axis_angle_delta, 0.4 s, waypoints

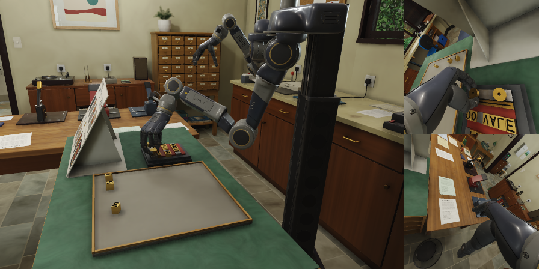R 340 -401 312, 0 0 -100, 97 -26 0, 96, tips 15 -12 123, 21 106 124, 4 106 125, -13 107 122, -28 104 102. L 512 166 49, -4 -5 -100, -62 -78 6, 22, tips 15 -26 124, 24 -62 126, 7 -64 125, -10 -40 66, -21 -39 59. Base. Camera 297 1156 446, 3 -95 -32, -100 -4 2

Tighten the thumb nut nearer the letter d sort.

right position: 0.0 0.0 0.0; rotation: -0.15 -0.27 0.95 0.5; thumb: 0.0 0.0 0.0
left position: 0.0 -0.1 0.0; rotation: 0.02 0.02 -1.00 5.3; gripper: 0.4; thumb: 0.2 -2.5 -0.7; index: -0.2 1.0 -0.4; middle: -0.1 0.9 -0.4; ring: 0.0 0.0 -0.5; little: 0.0 0.0 -0.4
base: 0.0 -0.1 0.0
